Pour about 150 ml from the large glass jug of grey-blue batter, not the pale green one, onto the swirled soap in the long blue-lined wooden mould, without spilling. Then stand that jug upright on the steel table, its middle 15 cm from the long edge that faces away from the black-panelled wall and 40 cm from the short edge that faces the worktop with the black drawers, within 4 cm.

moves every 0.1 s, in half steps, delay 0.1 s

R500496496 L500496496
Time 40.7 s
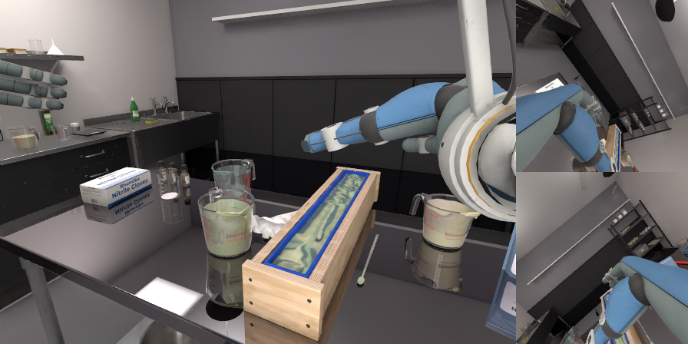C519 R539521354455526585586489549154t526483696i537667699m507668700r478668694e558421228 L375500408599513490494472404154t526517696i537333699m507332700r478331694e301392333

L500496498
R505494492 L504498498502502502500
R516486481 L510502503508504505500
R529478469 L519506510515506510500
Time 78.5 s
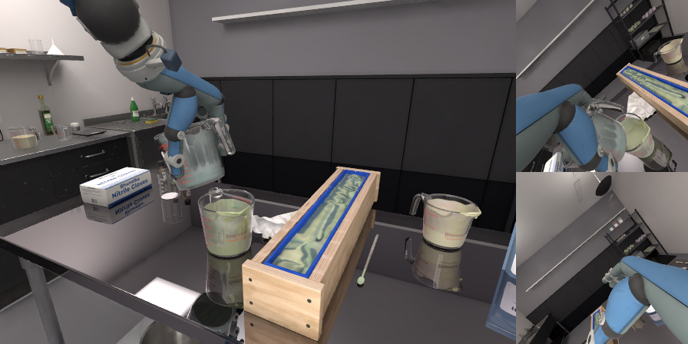C519 R577496318455526585586489549154t526483696i537667698m507668700r478668694e548399191 L468544402496599517448512415117t526494698i537349703m507353700r478348694e386400329

L599488435486520477500
L601490437486520477500
L601490437486520477500e504550545
L603488438486520477500e506558547
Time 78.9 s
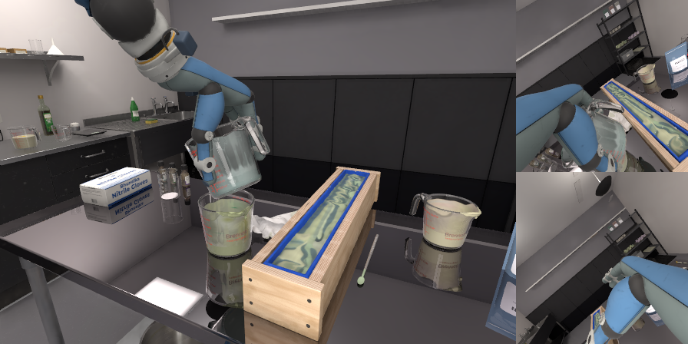C519 R577496318455526585586489549154t526483696i537667698m507668700r478668694e548398191 L488544390510599508439513422117t526494698i537349703m507353700r478348694e384403333

L600488439486520477500e507562547
L600490439488518477500
L598492441488518477500
L594494445488516479500
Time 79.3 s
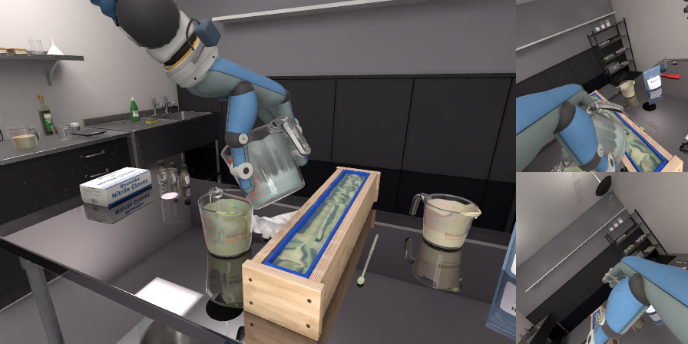C519 R577496318455526585586489549154t526483696i537667698m507668700r478668694e548398191 L508544378522597498432514428117t525494698i537349703m507353700r478348694e385411340

L585500450488514481500
L576504457489512485500
L568508460491510487500t499475500i499499500r500503500
L566508462493508487500
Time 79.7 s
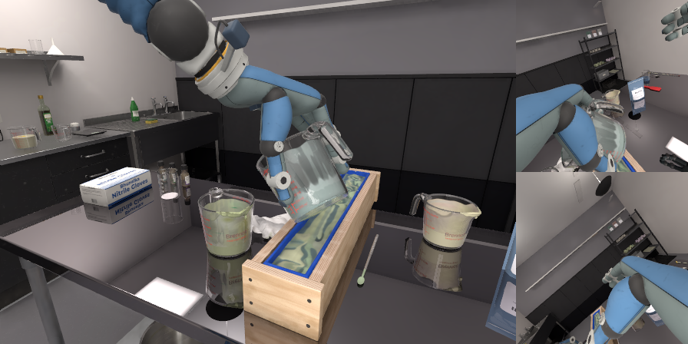C519 R577496318455527585586489549154t526483696i537667698m507668700r478668694e548398191 L524546369530595488426515434117t525494698i537349703m507353700r478348694e390421343

L562508464493508487500
L562510464493508489500t500476499r501504501
L560510466493508489500
L551506471495506491500
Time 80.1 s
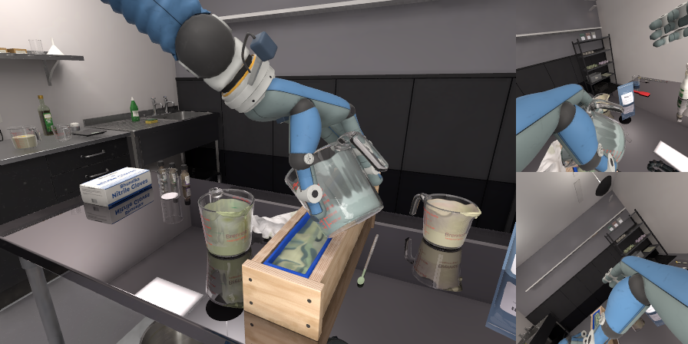C519 R577496318455527585586489549154t526483696i537667698m507668700r478668694e548398191 L536549362533592482423515438117t525493699i536348703m507352700r478347694e396429343

L541504476497504492500
L526496484
L511494491499500494500
hold
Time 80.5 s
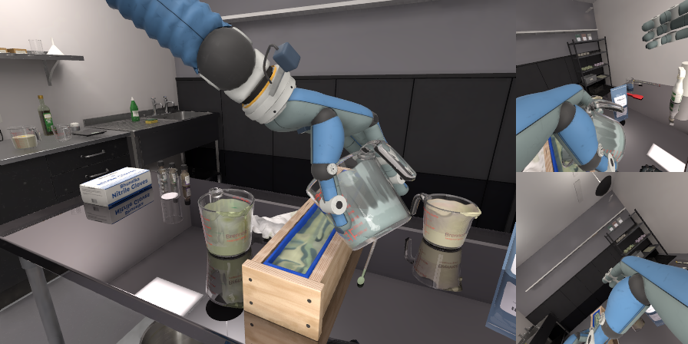C519 R577496318455526585586489549154t526483696i537667698m507668700r478668694e548398191 L544552358535591478421516440117t526493698i536348703m507352700r478347694e402435342

hold
hold
hold
hold
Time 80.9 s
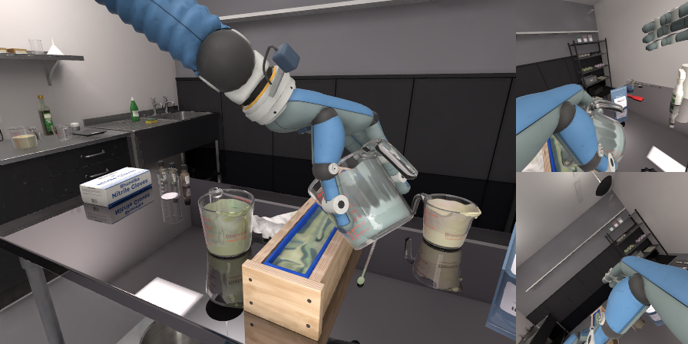C519 R577496318455526585586489549154t526483696i537667698m507668700r478668694e548398191 L544551358537590478422517440117t526493698i536348703m507352700r478347694e401437343

hold
hold
hold
hold
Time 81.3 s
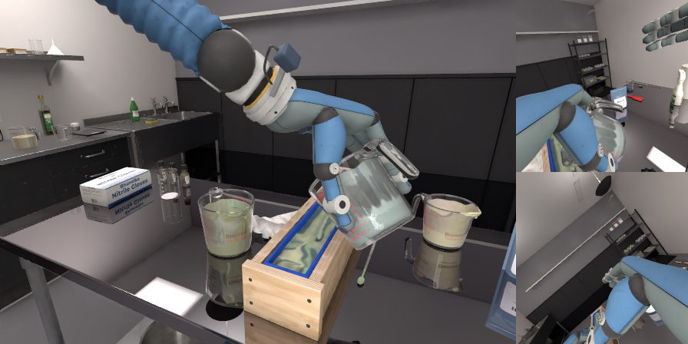C519 R577496318455526585586489549154t526483696i537667698m507668700r478668694e548398191 L545551358537590478422517440117t526493698i536348703m507352700r478347694e400438344

hold
L494494497
hold
hold
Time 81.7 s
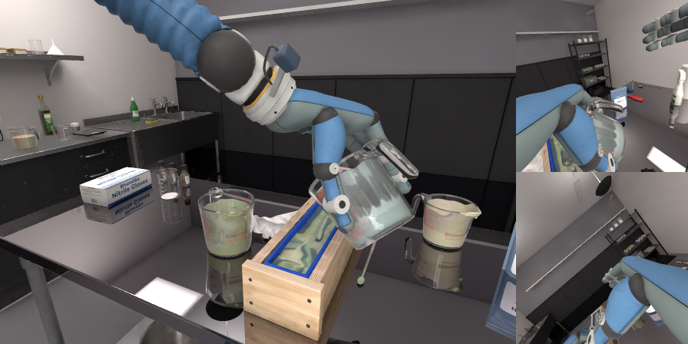C519 R577496318455526585586489549154t526483696i537667698m507668700r478668694e548398191 L545551358537590478422517440117t526493698i536348703m507352700r478347694e400438344

hold
hold
hold
hold
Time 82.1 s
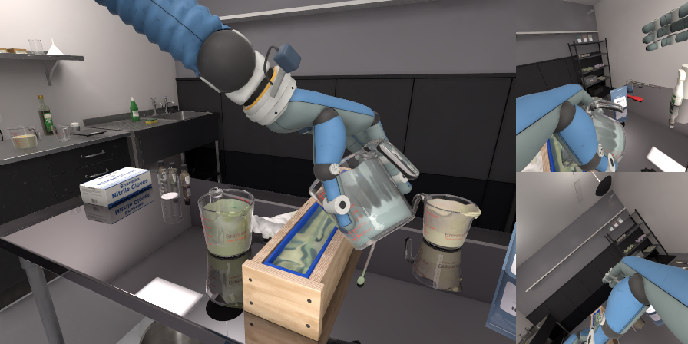C519 R577496318455526585586489549154t526483696i537667698m507668700r478668694e548398191 L545551358537590478422517440117t526493698i536348703m507352700r478347694e401438344

hold
hold
hold
hold
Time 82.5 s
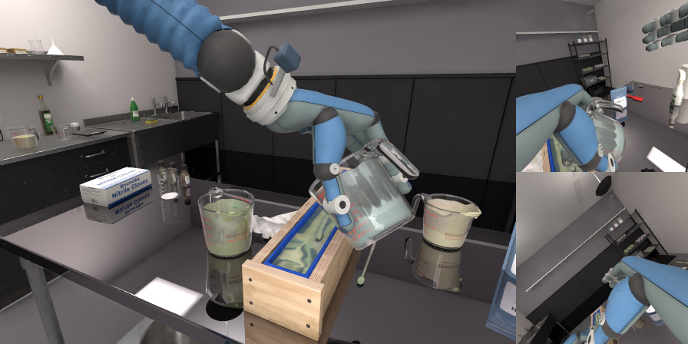C519 R577496318455526585586489549154t526483696i537667698m507668700r478668694e548398191 L545551358537590478422517440117t526493698i536348703m507352700r478347694e401438344

hold
hold
hold
hold
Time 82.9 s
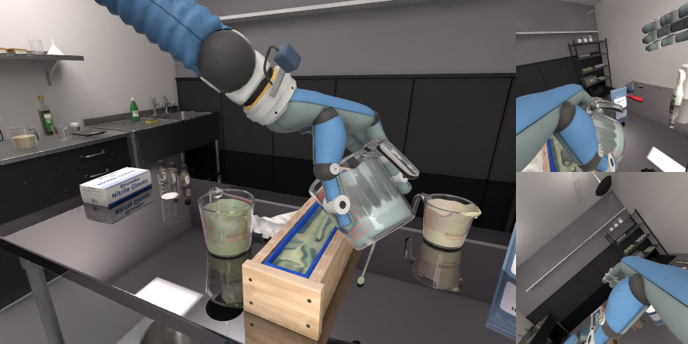C519 R577496318455526585586489549154t526483696i537667698m507668700r478668694e548398191 L545551358537590478422517440117t526493698i536348703m507352700r478347694e401438344

hold
hold
hold
hold
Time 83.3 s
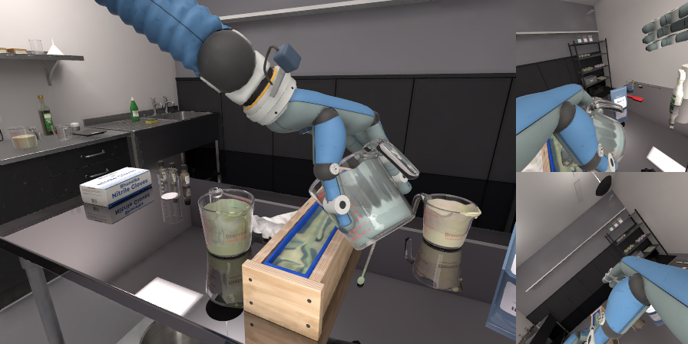C519 R577496318455526585586489549154t526483696i537667698m507668700r478668694e548398191 L545551358537590478422517440117t526493698i536348703m507352700r478347694e401438344

hold
hold
hold
hold
